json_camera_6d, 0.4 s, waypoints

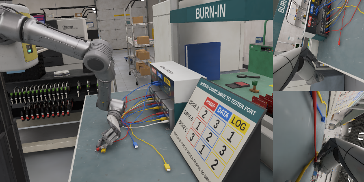R -157 240 1036, -65 66 -39, 59 12 -80, 2, tips 16 37 134, 17 65 136, 7 47 76, -11 44 68. L -198 -176 1803, 33 63 71, -88 -6 47, 15, tips 15 -29 134, 17 -72 135, 7 -47 80, -11 -43 71. Base. Camera 523, -7 -96 -28
{"right": {"position": [-0.157, 0.240, 1.036], "rotation": [0.476, 0.746, 0.466, 0.595, 0.117, -0.795], "gripper": 0.002, "thumb": [0.016, 0.037, 0.134], "index": [0.017, 0.065, 0.136], "middle": [0.007, 0.047, 0.076], "ring": [-0.011, 0.044, 0.068]}, "left": {"position": [-0.198, -0.176, 1.803], "rotation": [-0.339, 0.775, -0.533, -0.882, -0.064, 0.467], "gripper": 0.015, "thumb": [0.015, -0.029, 0.134], "index": [0.017, -0.072, 0.135], "middle": [0.007, -0.047, 0.080], "ring": [-0.011, -0.043, 0.071]}, "base": [0.000, 0.000, 0.000]}

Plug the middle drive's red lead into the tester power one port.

{"right": {"position": [-0.156, 0.247, 1.037], "rotation": [0.475, 0.737, 0.482, 0.599, 0.131, -0.790], "gripper": 0.015, "thumb": [0.015, 0.031, 0.134], "index": [0.016, 0.076, 0.134], "middle": [0.007, 0.047, 0.079], "ring": [-0.011, 0.044, 0.070]}, "left": {"position": [-0.197, -0.176, 1.803], "rotation": [-0.339, 0.775, -0.533, -0.882, -0.065, 0.467], "gripper": 0.015, "thumb": [0.015, -0.029, 0.134], "index": [0.016, -0.073, 0.135], "middle": [0.007, -0.047, 0.080], "ring": [-0.011, -0.043, 0.070]}, "base": [0.000, 0.000, 0.000]}
